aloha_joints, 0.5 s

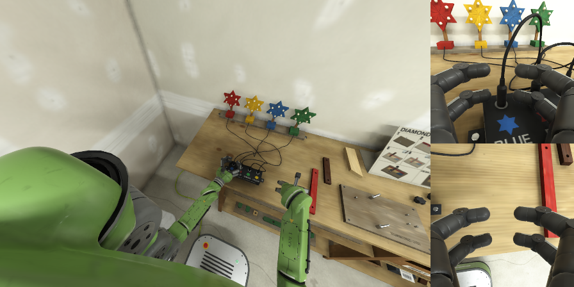R joints -7 -33 39 102 138 87 -109, 492 -213 110, 59 -19 -78, -6 -98 19, 26, tips 18 -21 131, 18 21 131, -18 21 131, -18 -21 131. L joints -10 -8 -4 80 -16 28 92, 566 95 71, 97 -24 3, -24 -97 0, 27, tips 19 21 131, 18 -21 131, -18 -21 131, -18 22 131. Torso joints 783. Base. Camera 102 29 804, 58 24 -78, 38 -92 0
[-0.175, -0.144, -0.073, 1.405, -0.284, 0.485, 1.598, 0.21, 0.019, 0.021, 0.131, 0.018, -0.021, 0.131, -0.018, -0.021, 0.131, -0.018, 0.022, 0.131, -0.125, -0.574, 0.685, 1.783, 2.415, 1.523, -1.894, 0.21, 0.018, -0.021, 0.131, 0.018, 0.021, 0.131, -0.018, 0.021, 0.131, -0.018, -0.021, 0.131, 0.783, 0.000, 0.000, 0.000]

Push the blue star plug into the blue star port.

[-0.145, -0.315, -0.073, 1.545, -0.141, 0.517, 1.446, 0.21, 0.019, 0.021, 0.131, 0.018, -0.021, 0.131, -0.018, -0.021, 0.131, -0.018, 0.021, 0.131, -0.125, -0.573, 0.684, 1.782, 2.415, 1.522, -1.894, 0.21, 0.018, -0.021, 0.131, 0.018, 0.022, 0.131, -0.018, 0.022, 0.131, -0.018, -0.021, 0.131, 0.783, 0.000, 0.000, 0.000]
